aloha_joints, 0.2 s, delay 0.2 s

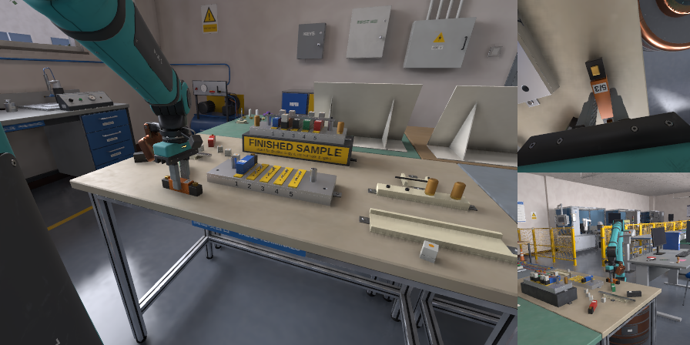R joints -28 -8 122 0 66 -59, 485 230 824, -1 0 -100, -100 5 1, 23. Base. Camera 24 -192 1107, 85 35 -39, 38 -92 1
[-0.494, -0.137, 2.135, 0.005, 1.145, -1.026, 0.21, 0.000, 0.000, 0.000]

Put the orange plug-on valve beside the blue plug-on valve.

[-0.495, -0.158, 2.087, 0.002, 1.212, -1.019, 0.00, 0.000, 0.000, 0.000]
